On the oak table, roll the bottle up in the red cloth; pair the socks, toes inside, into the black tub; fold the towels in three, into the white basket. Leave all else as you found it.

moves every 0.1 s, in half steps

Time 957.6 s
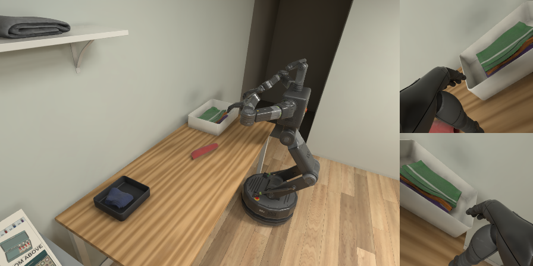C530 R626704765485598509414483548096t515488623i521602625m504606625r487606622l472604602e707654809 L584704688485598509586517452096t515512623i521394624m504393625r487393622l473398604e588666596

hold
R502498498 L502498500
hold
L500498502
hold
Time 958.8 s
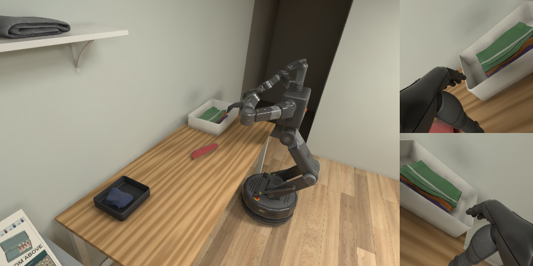C530 R626704764485598509414483548096t515488623i521602625m504606625r487606622l472604602e707654809 L584704688485598509586517452096t515512623i521394624m504393625r487393622l473398604e588666597

hold
hold
hold
hold
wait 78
done
